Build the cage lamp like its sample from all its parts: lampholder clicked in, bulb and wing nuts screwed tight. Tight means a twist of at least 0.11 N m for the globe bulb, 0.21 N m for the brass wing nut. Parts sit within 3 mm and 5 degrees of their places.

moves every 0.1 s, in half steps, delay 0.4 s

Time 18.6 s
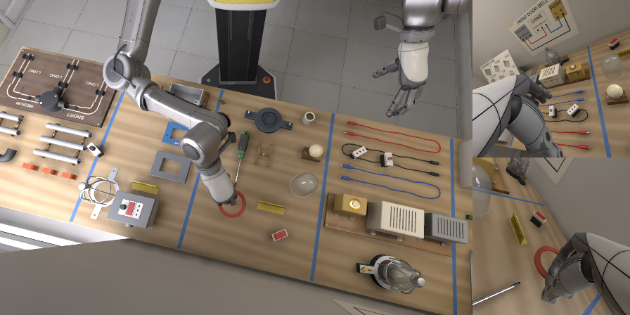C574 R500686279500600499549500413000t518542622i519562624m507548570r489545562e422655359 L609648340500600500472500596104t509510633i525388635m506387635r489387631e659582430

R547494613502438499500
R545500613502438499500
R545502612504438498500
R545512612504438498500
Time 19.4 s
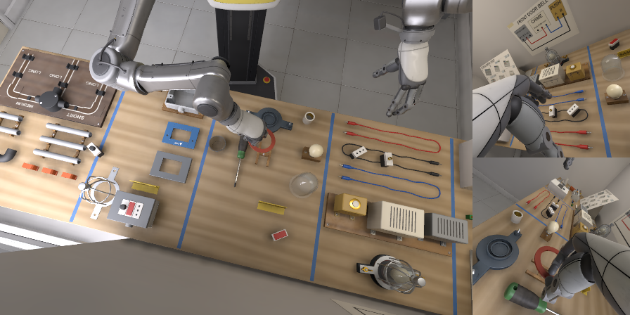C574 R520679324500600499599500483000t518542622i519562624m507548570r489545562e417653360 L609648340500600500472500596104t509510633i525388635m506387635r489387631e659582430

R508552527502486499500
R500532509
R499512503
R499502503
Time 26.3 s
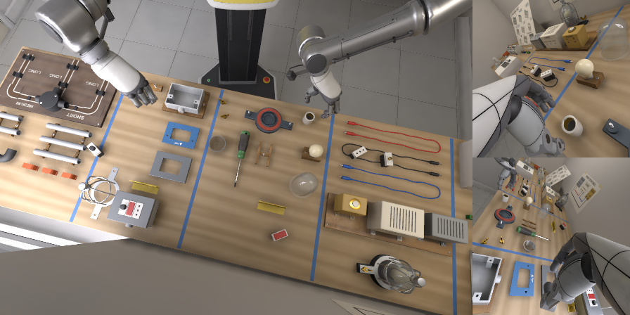C574 R436649336500600500576500435011t517532623i518570624m507547580r489543571e360614419 L575685348500600500422500563057t513486634i525412635m506413635r489457572e627589371

hold
hold
hold
hold
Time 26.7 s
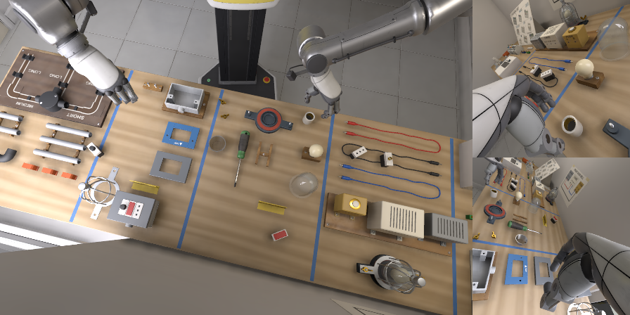C574 R430647336500600500573500431011t517532623i518570624m507547580r489543571e360611422 L575685348500600500422500563057t513486634i525412635m506413635r489457572e627589371

R505498502 L505500502
hold
hold
R502498504
hold
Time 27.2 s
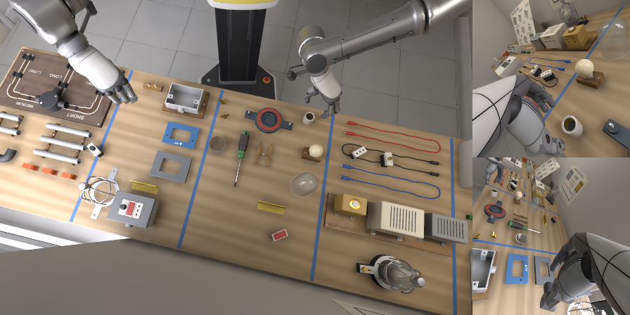C574 R431647336500600500573500431011t517532623i518570624m507547580r489543571e360611421 L575685348500600500422500563057t513486634i525412635m506413635r489457572e627589371

L500504500
L494530492
L486556485e471536467
L489556487
L496542495
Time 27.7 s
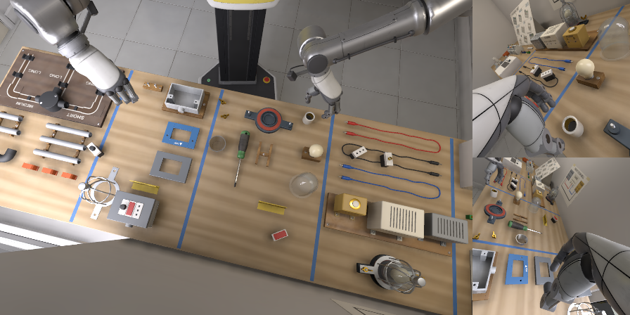C574 R431647336500600500573500431011t517532623i518570624m507547580r489543571e360611421 L575685348500600500422500563057t513486634i525412635m506413635r489457572e627590371

L501522502
L503506505498500501500
hold
hold
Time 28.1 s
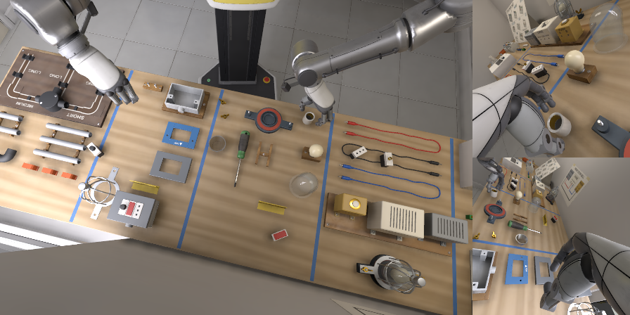C574 R431647336500600500573500431011t517532623i518570624m507547580r489543571e360612421 L573696345500600500422500563057t513486634i525412635m506413635r489457572e622597366

hold
Lt500498500i500502500m500502500
Lt501495500i500505500m500505500
Lt501495500
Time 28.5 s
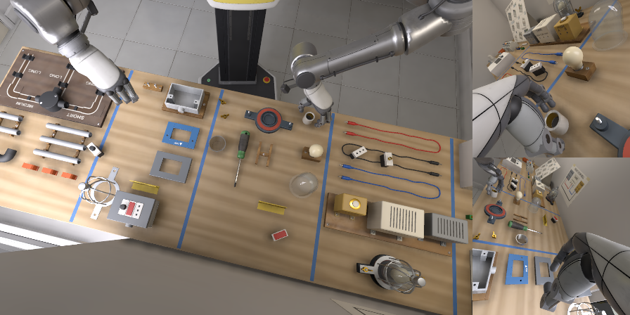C574 R431647336500600500573500431011t517532623i518570624m507547580r489543571e360611421 L573697345500600500422500563057t513486634i525412635m506413635r489457572e622598365

Lt501495500i500505500m500505500
Lt501496500i500505500m500505500
Lt501496500i500505500m500505500
Lt501496500i500505500m500505500
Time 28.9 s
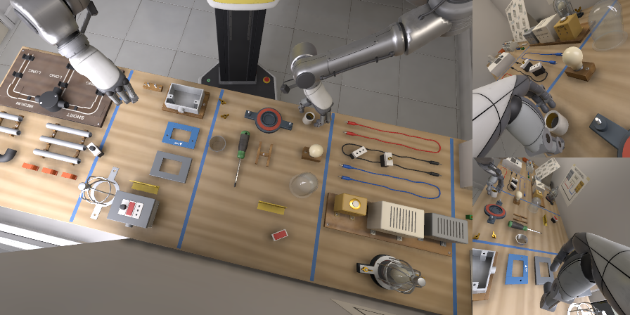C574 R431647336500600500573500431011t517532623i518570624m507547580r489543571e360611421 L573697345500600500422500563049t513482634i525416635m506417635r489457572e622598365

Lt501496500i500505500m501505500
Lt501496500i500505500m501505500
Lt501496500i500505500m500505500
Lt501496500i500505500m500505500
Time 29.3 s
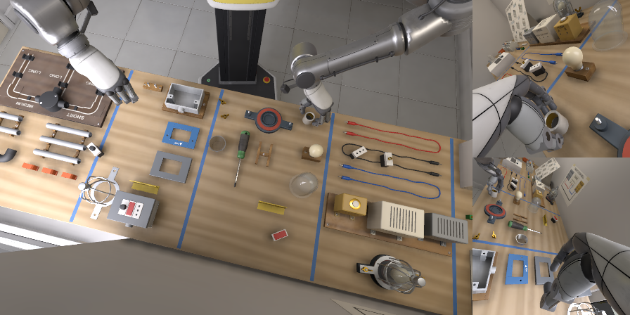C574 R431647336500600500573500431011t517532623i518570624m507547580r489543571e360611421 L573697345500600500422500563039t514478634i525422635m506423635r489457572e622598365

Lt500501500i500505500m499500500
Lt501492498i500503499m500503498r500500499
Lt502478494i499508497m500509496r500500497
Lt504466489i498513495m500514494
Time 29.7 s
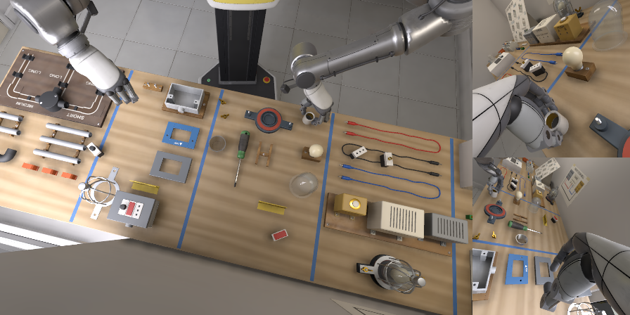C574 R431647336500600500573500431011t517532623i518570624m507547580r489543571e360611421 L573697345500600500422500563031t514475634i525427636m507428636r489457572e622598365

Lt502475492i498512496m499511496r500500497
Lt502475492i498513496m499513495r500500497
Lt502475492i498514496r500500497
Lt502474492r500500497
